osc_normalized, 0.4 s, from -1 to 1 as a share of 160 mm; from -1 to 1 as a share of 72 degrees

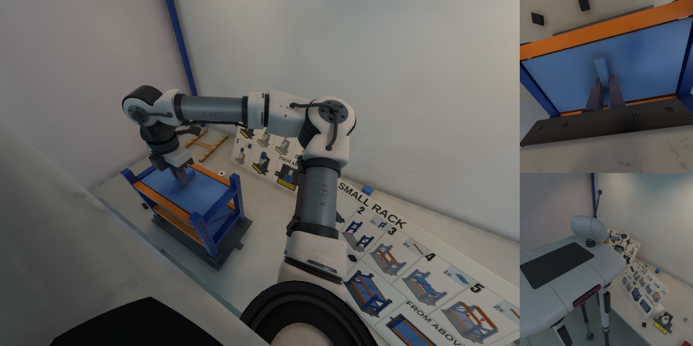R 412 420 257, 0 0 -100, 0 -100 0, 11. Base. Head 32 46. Camera 239 42 640, 59 36 -72, 52 -85 0

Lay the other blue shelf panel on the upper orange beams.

[0.002, 0.002, -0.007, 0.000, 0.000, 0.000, 0.37, 0.000, 0.000, 0.000, 0.000, 0.000]
